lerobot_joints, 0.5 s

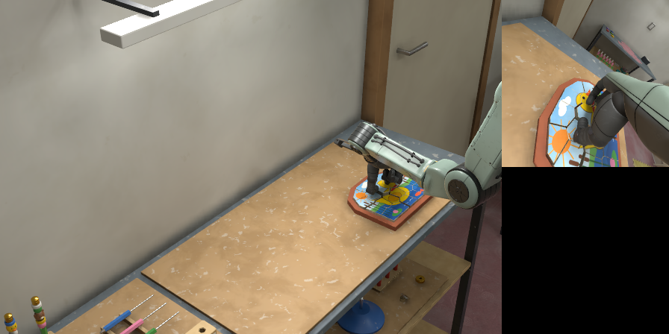R joints 10 11 80 -37 -87 86, 536 -203 36, 0 0 -100, -9 -100 0, 21, tips 23 29 129, 23 83 131, 8 54 76, -14 52 67. Torso joints 778. Base. Camera -359 1302 1227, 58 -61 -54, -74 -68 -2
{"j1.pos": 9.9, "j2.pos": 10.8, "j3.pos": 79.6, "j4.pos": -37.1, "j5.pos": -87.4, "j6.pos": 85.7, "grip.pos": 18, "thumb_x.pos": 22.6, "thumb_y.pos": 28.6, "thumb_z.pos": 128.8, "index_x.pos": 22.6, "index_y.pos": 83.1, "index_z.pos": 130.8, "middle_x.pos": 8.3, "middle_y.pos": 54.0, "middle_z.pos": 76.2, "ring_x.pos": -13.8, "ring_y.pos": 52.1, "ring_z.pos": 67.0, "t1.pos": 778.3, "forward.pos": 0.0, "left.pos": 0.0, "turn_left.pos": 0.0}

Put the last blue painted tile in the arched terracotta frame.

{"j1.pos": 9.9, "j2.pos": 10.9, "j3.pos": 78.5, "j4.pos": -37.2, "j5.pos": -86.6, "j6.pos": 86.3, "grip.pos": 5, "thumb_x.pos": 22.6, "thumb_y.pos": 32.6, "thumb_z.pos": 127.8, "index_x.pos": 23.6, "index_y.pos": 77.1, "index_z.pos": 128.8, "middle_x.pos": 8.3, "middle_y.pos": 54.0, "middle_z.pos": 76.1, "ring_x.pos": -13.8, "ring_y.pos": 52.1, "ring_z.pos": 66.9, "t1.pos": 778.3, "forward.pos": 0.0, "left.pos": 0.0, "turn_left.pos": 0.0}
